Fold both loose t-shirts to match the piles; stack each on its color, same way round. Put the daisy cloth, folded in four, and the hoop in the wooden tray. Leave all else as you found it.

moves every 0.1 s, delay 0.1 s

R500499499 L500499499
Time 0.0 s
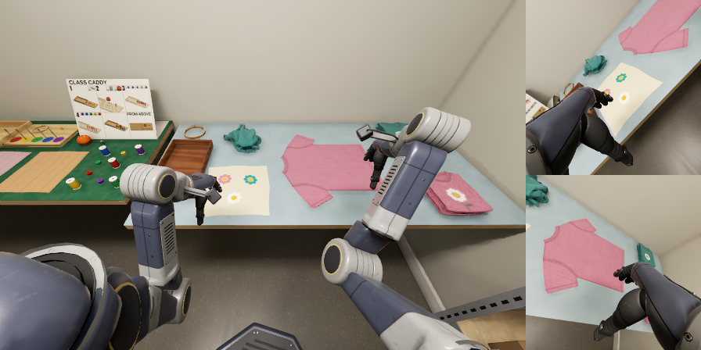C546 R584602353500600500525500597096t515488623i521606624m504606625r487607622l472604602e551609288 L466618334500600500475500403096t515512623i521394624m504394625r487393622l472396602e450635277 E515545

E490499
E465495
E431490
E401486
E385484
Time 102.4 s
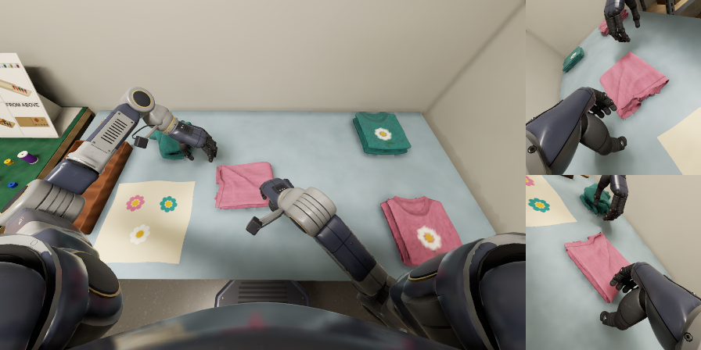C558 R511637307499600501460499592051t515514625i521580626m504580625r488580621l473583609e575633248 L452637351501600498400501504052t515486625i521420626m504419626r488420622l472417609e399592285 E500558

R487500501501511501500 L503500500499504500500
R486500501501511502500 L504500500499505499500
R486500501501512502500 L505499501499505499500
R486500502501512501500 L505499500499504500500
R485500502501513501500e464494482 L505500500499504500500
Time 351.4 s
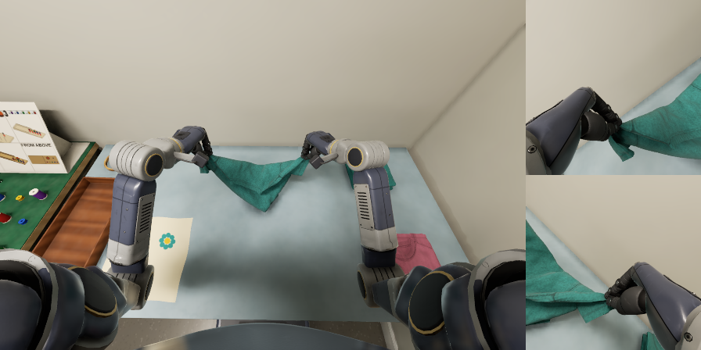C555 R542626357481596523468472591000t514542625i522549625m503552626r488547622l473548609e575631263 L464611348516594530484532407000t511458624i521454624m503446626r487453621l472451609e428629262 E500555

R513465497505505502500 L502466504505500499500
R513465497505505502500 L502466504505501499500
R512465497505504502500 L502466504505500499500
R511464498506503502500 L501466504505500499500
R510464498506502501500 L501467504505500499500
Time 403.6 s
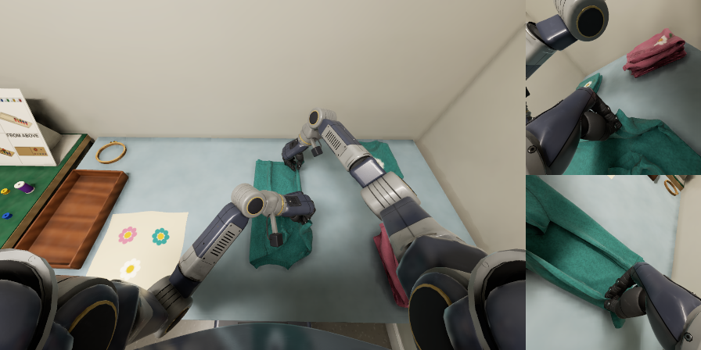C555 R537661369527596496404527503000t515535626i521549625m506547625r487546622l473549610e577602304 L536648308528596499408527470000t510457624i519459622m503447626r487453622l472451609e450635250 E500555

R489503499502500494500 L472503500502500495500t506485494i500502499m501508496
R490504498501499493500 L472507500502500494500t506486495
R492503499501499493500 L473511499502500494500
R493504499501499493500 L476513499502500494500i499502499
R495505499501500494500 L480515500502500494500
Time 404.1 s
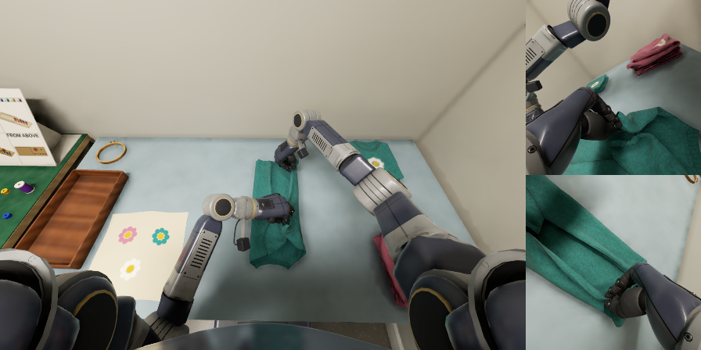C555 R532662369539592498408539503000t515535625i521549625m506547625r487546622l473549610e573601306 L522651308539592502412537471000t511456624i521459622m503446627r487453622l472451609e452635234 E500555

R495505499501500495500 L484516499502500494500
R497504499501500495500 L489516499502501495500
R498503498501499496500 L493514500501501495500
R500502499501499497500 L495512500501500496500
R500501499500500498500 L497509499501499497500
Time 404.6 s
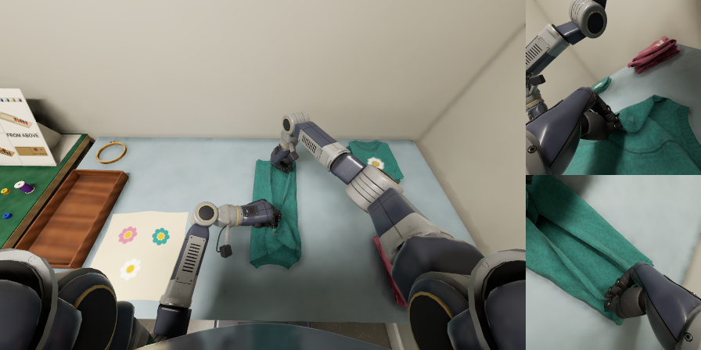C555 R531665369548588500412548503000t515535625i521549625m506547625r487546622l473549610e569600307 L514659308549587505417548473000t510456624i520458622m503446627r487453622l472451609e455634227 E500555

R499500499500500499500 L499505499
hold
hold
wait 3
L501499499
hold
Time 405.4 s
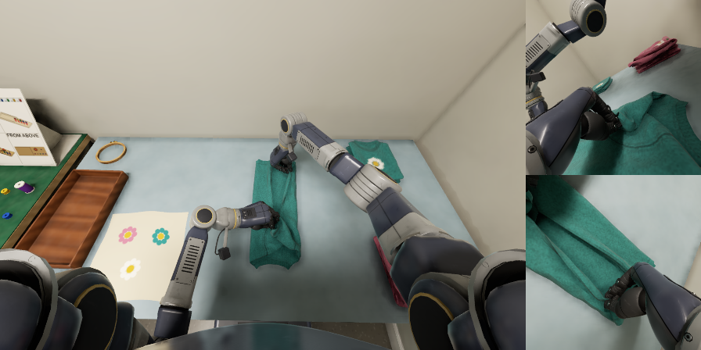C555 R530665370550587500413550503000t515535626i521549625m506547625r487546622l473549610e568600307 L514662308551586506418550473000t511456624i520458622m503446627r487453622l472451609e456634226 E500555

hold
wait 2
L499500498500501500500
R499500499 L497501498500502500500
R497500499 L496501498500502500500
R496500499 L495501498500503500500
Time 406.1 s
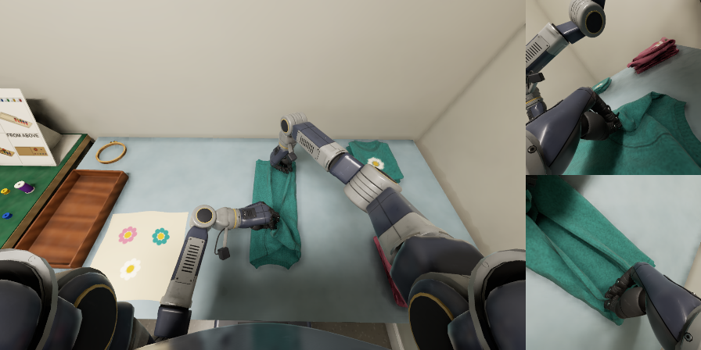C555 R530665370550587500413550503000t515535626i521549625m506547625r487546622l473549610e568600307 L514662308551586505418550474000t511456624i520458622m503446627r487453622l472451609e456634226 E500555

R496500499 L495501497500503500500
R497500499 L495501498500503500500
R497500499 L496501498500503500500
L497500498
R499499499 L498500498
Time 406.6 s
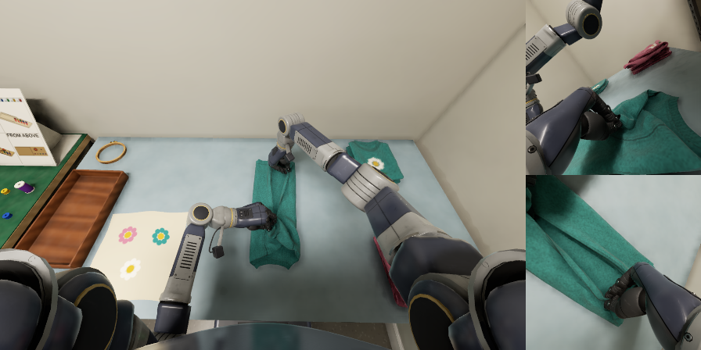C555 R528666370550587500413550503000t515535626i521549625m506547625r487546622l473549610e566600308 L511662307551586502416550478000t510456624i520458622m503446627r487453622l472451609e456634228 E500555

hold
hold
hold
hold
R500499499500500502500t504536483i498484492m499493495r500501500l499501500 L500499499500501503500t506487495i500501499m501507496r500499500
R500499499500500505500t502521491i499496497m498503498r500508501l498508501 L500499500499501505500t505498498i501491502m501499498r500492501l499493501
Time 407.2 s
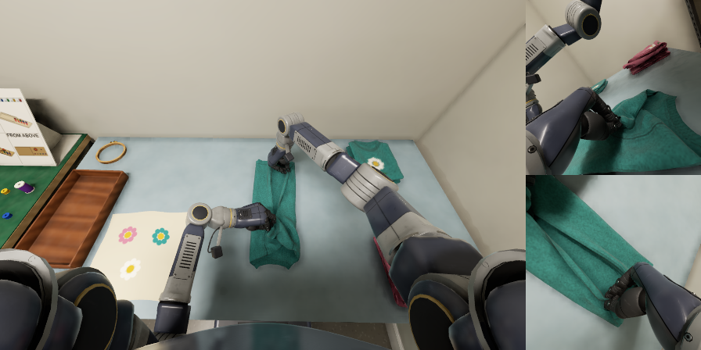C555 R528666370549587500413549503000t515535626i521549625m506547625r487546622l473549610e566599308 L511663307551586502416550479000t510456624i520458622m503446627r487453622l472451609e456634228 E500555

R499498499500500509500t500497498i500516501m499518501r499519502l498516501 L500499500499502508500t505515501i502477504m501486500r500483501l499480501
R499498500500501511500t499482500i500522500m499521501r500527501l500523500 L499499499498502511500t505520501i501469503m501482500r499477501l500478500
R498498500500501513500t499478501i500519500m499521501r501518499l501516499 L498499498497503513500t505524502i501476502m501485500r501485499l501483499
R497498500500500515500t500486501i500512500m499512500r501509498 L497498499497503514500t501514500i499487499m500492499r501492499l501490499
R497498500500500515500i500504500r500503499l501505499 L496499499497503515500t500506500r501494499l501495499
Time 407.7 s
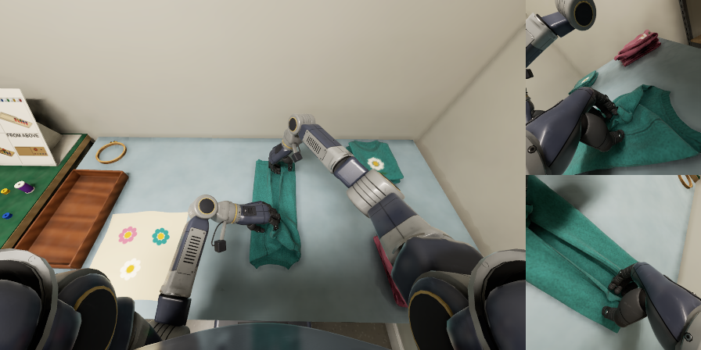C555 R526665370531595500405531503037t515520625i521572626m504572626r487573622l472573610e570602305 L509663307534594496407532481034t516477625i522429626m504427626r487430622l472427610e454635232 E500555

R496498500500500515500m500501500 L496499499497503515500
R495499500500500515500t500501500 L494499499498502515500
R494499500499500515500 L492499498498501515500
R493499500499500515500 L490499498498501515500
R491499500499500515500 L489499498498502515500
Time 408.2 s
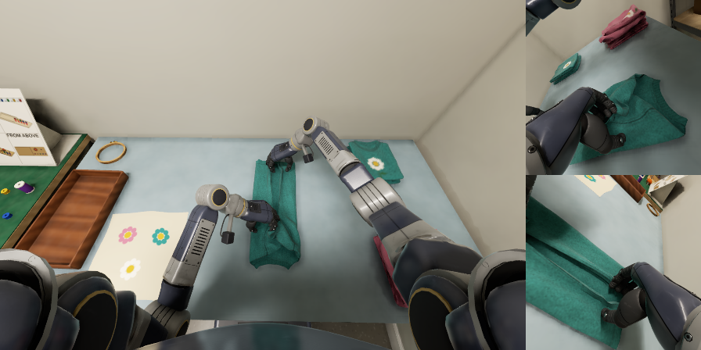C555 R522665370503600499400503503040t515519625i521574626m504575625r487575622l472577609e572606302 L505663306506599491401504483040t515481624i521426625m504425625r488425622l472423609e451636241 E500555

R491499500500500514500 L489499498498502514500
R492499500500500512500 L489500498498501512500
R493499500500500509500 L491500498498501509500
R495498500499500507500 L493499499499500506500
R497494499499501503500e501496503 L494494499
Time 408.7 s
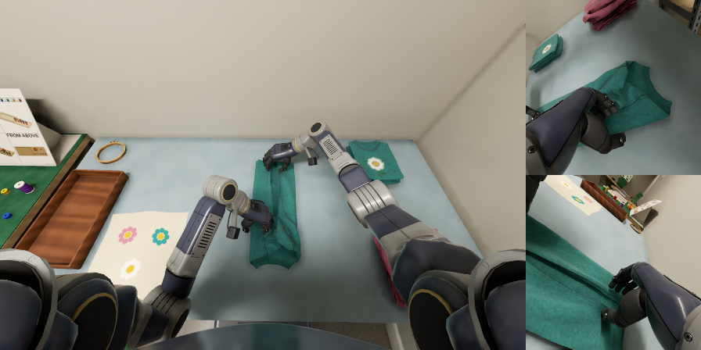C555 R517665371481598498402481503040t515519625i521574626m504575625r487575622l472577609e570607302 L499662306484598487403482486040t515481624i521426625m504425625r488425622l472423609e450636248 E500555

R499488499498501500500e504495503 L494488499500499499500
R500481500497502499500 L492482501500498497500
R500478500496503498500 L490479502501497496500
R500479500496504498500 L488477504501496495500
R502480500497506498500 L487477507501495494500
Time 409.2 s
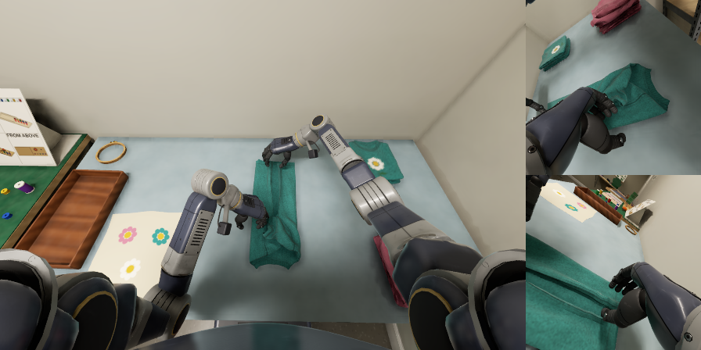C555 R517657371481598493402482508040t515519625i521574626m504575625r487575622l472577609e572605303 L494654306487598488403485482040t515481624i521426625m504425625r488425622l472423609e450635249 E500555

R507480500498510498500 L485479512501492494500
R512482500499512498500 L483481518501489495500
R517484500499513498500 L483483525502488496500
R520485500499513498500 L482485531502487496500e491496520
R522488500500513498500 L483488536502487496500
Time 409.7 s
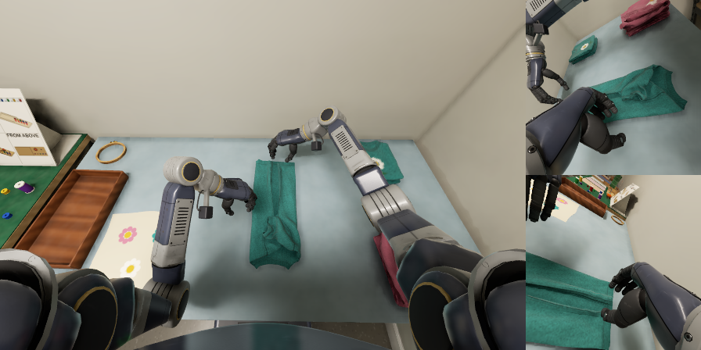C555 R523647372483598494405486528040t515519625i521574626m504575625r487575622l472577609e578608299 L486644317499599489407496465040t515481624i521426625m504425625r488425622l472423609e449635254 E500555

R522490500500513498500 L484490539502487496500
R521493500499513499500e514504489 L489492539502487496500
R519496500499513499500 L493495538502487496500
R516498501499513498500 L497498537502487498500
R514499500499513498500 L500499535501488499500
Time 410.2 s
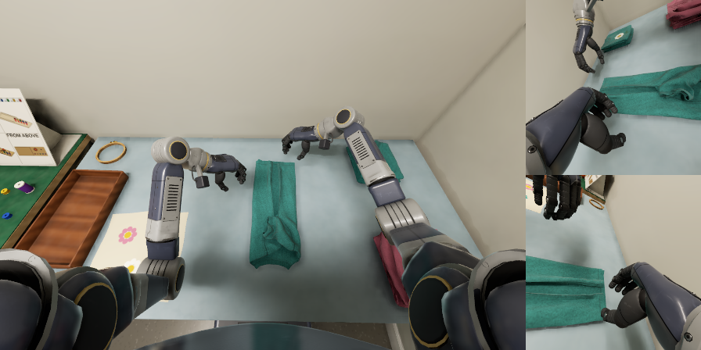C555 R535644373485599497415489551040t515519625i521574626m504575625r487575622l472577609e586611292 L480640338509599493418503443040t515481624i521426625m504425625r488425622l472423609e445632265 E500555

R513500501499513498500 L502501534501489500500
R512500501498514499500 L504503535501489500500
R511501501498513499500 L506505535501488500500
R512502501499513499500 L508506534500488500500
R510503501499512498500 L509507532500489500500
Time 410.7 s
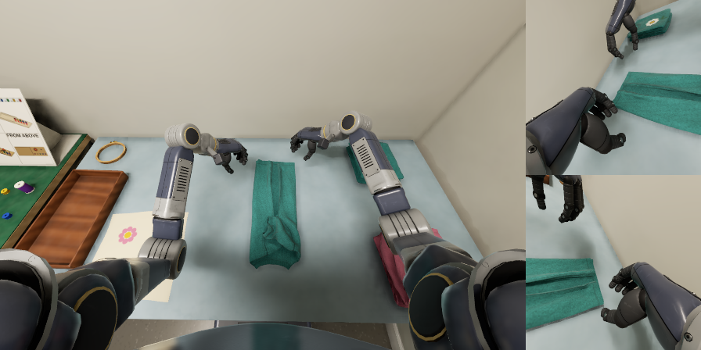C555 R542644374487599497430493571040t515519625i521574626m504575625r487575622l472577609e588614287 L482641358511599495433504426040t515481624i521426625m504425625r488425622l472423609e445628275 E500555

R509504501499511498500 L510508530501491501500
R507504501499509499500 L510509525501492501500
R505504500499508499500 L510508521501493500500
R503503500500506499500 L508507516501495500500
R502502500500504499500 L506505511501496500500
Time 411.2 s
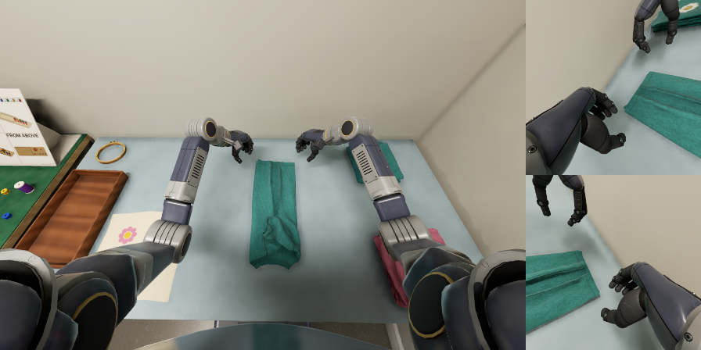C555 R546647375489599497444496583040t515519625i521574626m504575625r487575622l472577609e588617284 L487646373511599496445503417040t515481624i521426625m504425625r488425622l472423609e447624284 E500555

R501501499500503500500 L503502505
R500500499500501500500 L501500501
hold
hold
R495500501t500499500i500501500m500501500r500501500l500501500 L505501501t500501500i500499500r500499500l500499500
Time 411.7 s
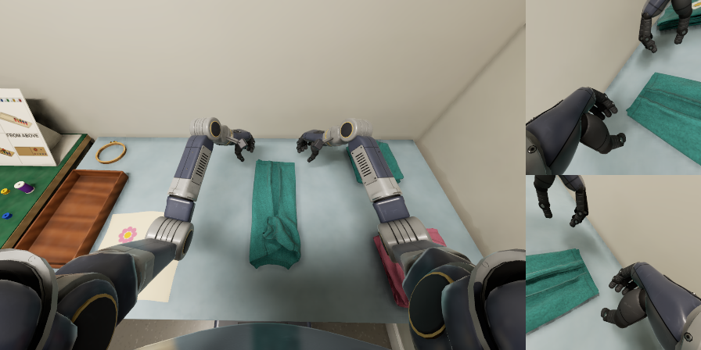C555 R546647375489599498447496585040t515519625i521574626m504575625r487575622l472577609e588617283 L489647375511599497447504415040t515481624i521426625m504425625r488425622l472423609e448623285 E500555

R490502503499500499500 L510502504499501501500
R486505505498500499500 L515504507498502501500i500499500
R483507507498501499500 L518505509498502501500
R481509508497501498500 L521508509498502502500
R481511508497500498500 L521510509498502502500
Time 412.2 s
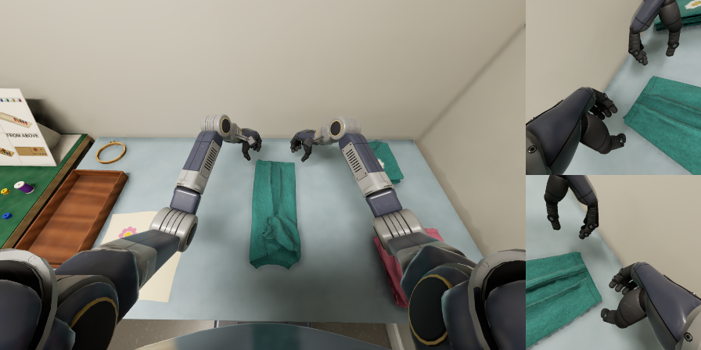C555 R540650378491599495448500585042t515519625i521575626m504575626r487576622l472577609e585616287 L496649379509599494445500417041t515481624i521425625m504425625r488424622l472422609e451620290 E500555

R482512507497500498500 L518512508497502502500
R485514505497501498500 L516513507497503502500
R488514504498501498500 L513514505498503502500
R491516502498500498500 L510516503498502502500
R493517500498500499500e495496506 L506517501
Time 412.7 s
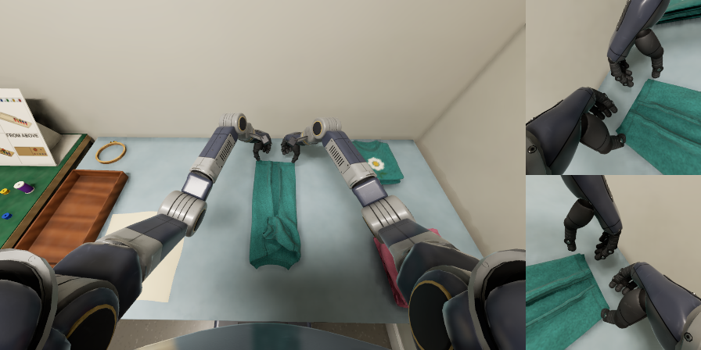C555 R532658382494599489448507585042t515519625i521575626m504576626r487576622l472577609e579612294 L505657383504599488441493420041t515482624i521425625m504425625r488424622l472422609e457613297 E500555

R496517499 L504518500500501500500
R498517499 L502519499500501500500
R498518498 L502518499
R498514499 L501514498
R499510499 L500510498
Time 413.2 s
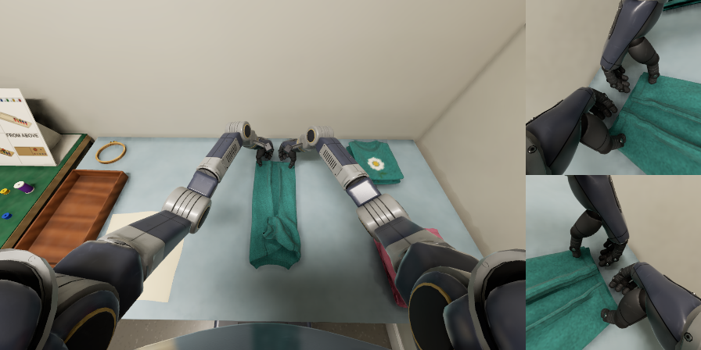C555 R530668382495599487448509585042t515519625i521575626m504576626r487576622l472577609e577612295 L507667383503599486440491421041t515482624i521425625m504425625r488424622l472422609e460611299 E500555

L499505499
L499504498m500498501
R500504498m500502501
Rt500500499
Rt500506499i500495499m500498501r500495500l500495500 Lt500495500i500504500m500502501r500504500l500505500
R501504496i500494500m500497501 L498503497i500505500m500503501r500505500l500506500
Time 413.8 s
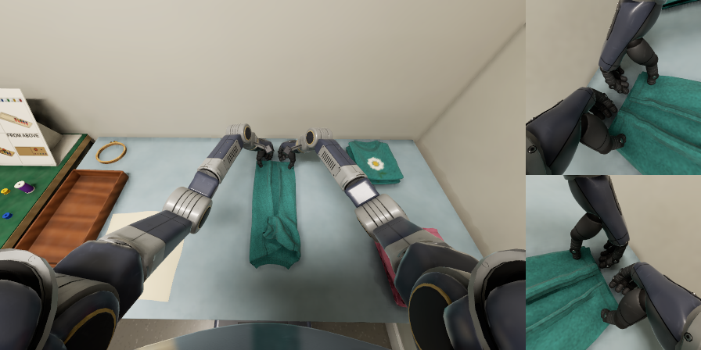C555 R530669383495599488448507585041t515519624i521575626m504574624r487575622l472577609e576613295 L507669384504599488440493420041t515482624i521425625m504427624r488424622l472422609e460611299 E500555

R502504495t500504500r500494500l500495500 L497503496t500495500i500505500m500504501r500505500l500506500
R503504494t500503500i500496500m500497501r500494500l500495500 L496503494t500495500i500505500m500504501r500505500l500505500
R502504494t500503500i500494500m500497501r500494500l500495500 L496503494i500505500m500504501r500505500l500505500
R502504494t500503500i500494500m500497501r500494500l500495500 L496503495t499496500i500505500m500504500r500505500l500505500
R502504494t500503500i500495500m500497501r500494500l500495500 L497503495t499495500i500505500m500505500r500505500l500505500
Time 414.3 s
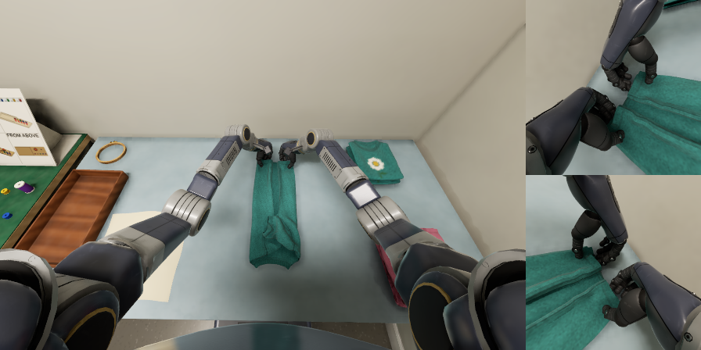C555 R530669382495599489448507585027t515525624i521566626m504569624r487565622l472568609e577614294 L506669383504599488440493420026t516474625i521434625m504432625r488433622l472432609e459612298 E500555

R503504494t500503501i500494500m500497501r500494500l501495500 L497503495t499495500i500505500m500504500r500505500l500505500
R503504494t500503501i500494500m500496501r500494500l501495500 L497503495t500495500i500505500m500504501r500505500l500505500
R503504494t500504500i500494500m500496501r500494500l500495500 L496503495t500495500i500505500m500504501r500505500l500505500
R502504494t499505500i500493500m500496501r500494500l500495500 L496503495t500495500i500506500m500504501r500505500l500505500
R502504494t499505500i500493500m500496501r500494500l500495500 L497503495t499495500i500506500m500505500r500505500l501505500
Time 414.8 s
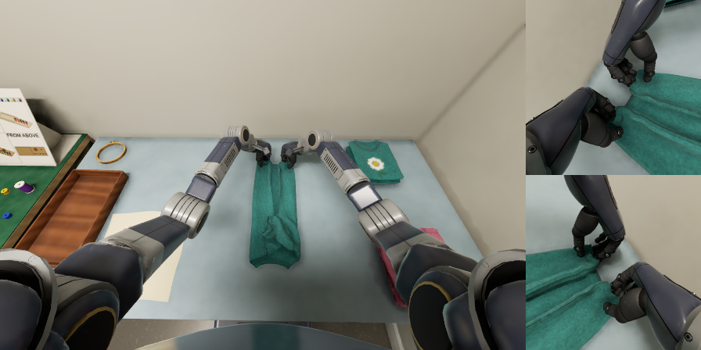C555 R531669380495599488448507585014t516532624i521558626m504564625r487556622l472560609e577614293 L505669382504599487440492420012t516467625i521440626m504439625r488441622l472440609e459613297 E500555

R503504494t500505500i500492499m500496500r500494499l500495500 L497503495t499494500i500507500m500505500r500505500l501505500
R503504494499500499500t500505500i500491498m500495500r500494499l500495500 L496503495t499494500i500508499m500505500r500505500l500505500
R503504495t500505500m500495500l500495500 L496503495t500494500i500509498m500505500r500505500l500505500
R502504496t499506500i499496499m500495500l500495500 Lt500492499m500506499r500506500l500505500
Rt499501500m500495500 Li499505498m500507499r500505500
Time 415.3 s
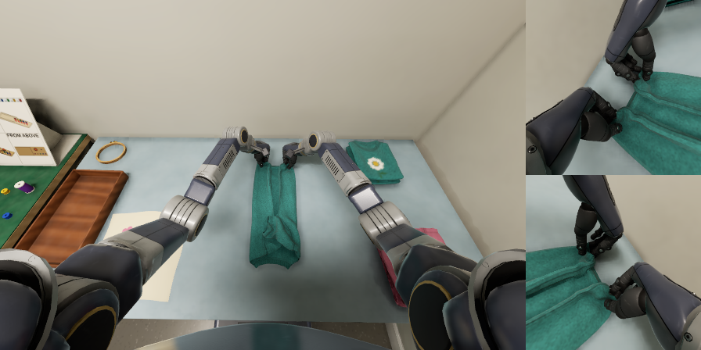C555 R532669379495599488449508585003t516537625i522553626m504557626r487548621l472552609e578615292 L505668381504599487440492420001t516462626i522446627m504446626r488449622l472448609e458615295 E500555

Rt499500499m500494499 Lt499497499m500507499
Rm500494500 Lt500491497i499508497m500503498
Rm500494499 Lt501478491i499515495m501506496
Rm500494499 Lt503467485i498520492m501509495
Rt500510497i499493497m500498498 Lt504464482i497522490m501510494
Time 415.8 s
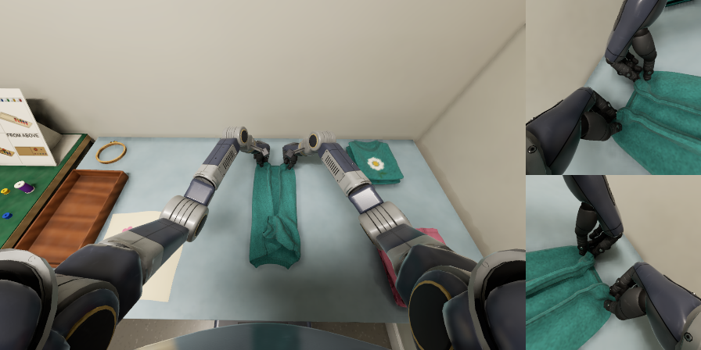C555 R532669379495599488449508585002t516535625i521551626m504551626r487547621l472549609e578615291 L504668381504599487440492420000t516460625i523447626m504447626r488453622l472451609e458615295 E500555

Rt501522492i499487495m500495497
Rt503533485i498482491m501492495 Lt504465482
Rt503535484i497481491m501491495
hold
hold
hold
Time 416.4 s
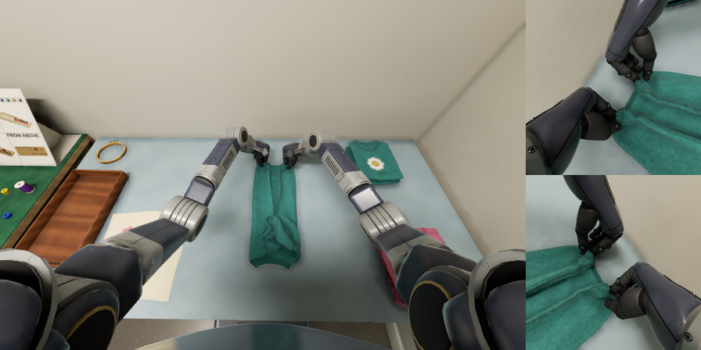C555 R532669379495599488449508585000t516538624i522552626m504552626r487547621l472549609e578615292 L504668381504599487440492420000t515459625i521447626m503448626r488453622l472451609e457615296 E500555

Rm501490495
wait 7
R501499498500500500500 L498499498500500500500
R501494497501500500500 L498494497501500500500
R501488496502500501500 L498488496502499499500
R500483494502500501500 L499483494502499499500
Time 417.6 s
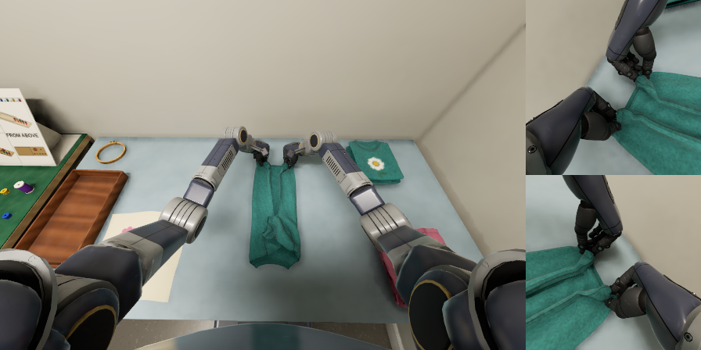C555 R532667378495599489448507585000t516539624i522552626m505552626r487547621l472549609e579616290 L504667380504599488440493420000t515459625i521447626m503448626r488453622l472451609e457616294 E500555

R500480492503500502500t502525489i497482493m500492496 L499479493502500498500
R500478491503499502500t501516494i497487495m499494497 L499478491503500498500
R499476487503499502500 L498476486504500497500
R499475481504499502500t502516494 L498476481503500497500
R499475476504500503500t502518493i500487495e507510480 L498475476503500497500
